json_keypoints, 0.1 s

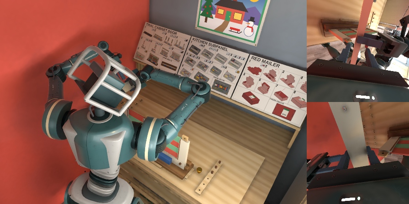R 475 38 354, 34 61 -72, -34 -63 -70, 49. L 473 87 389, -34 -62 -70, -34 -61 71, 45. Base. Camera -657 -390 1154, 77 19 -61, 26 -96 3
{"right": {"points": [434.9, -35.3, 440.0, 487.2, 59.9, 378.2, 463.7, 16.1, 329.8]}, "left": {"points": [514.6, 161.4, 472.9, 462.3, 66.7, 411.8, 484.4, 106.3, 365.7]}, "base": [0.0, 0.0, 0.000]}

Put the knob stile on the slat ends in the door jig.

{"right": {"points": [434.5, -35.6, 440.4, 485.2, 56.6, 375.5, 464.9, 19.0, 333.7]}, "left": {"points": [507.3, 154.8, 459.4, 455.1, 59.5, 399.1, 476.6, 99.0, 352.6]}, "base": [0.1, 0.0, 0.000]}
